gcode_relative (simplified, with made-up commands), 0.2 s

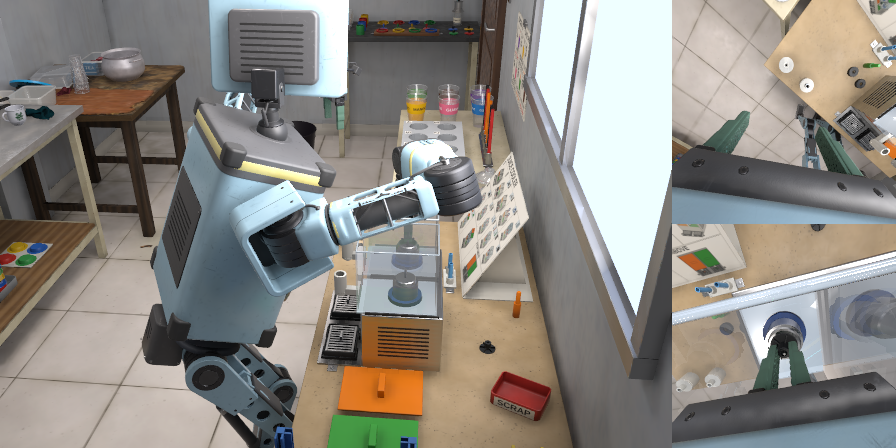R 413 -58 244, 0 0 -100, -47 -88 0, 15. L 387 393 402, 0 0 -100, 0 -100 0, 92. Base. Camera -242 -1356 1109, 29 82 -50, 94 -35 -3

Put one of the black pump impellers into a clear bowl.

T1 G91 G1 X0.1 Y0.1 Z-0.5 A0.0 B-0.1 C0.0 S29.6
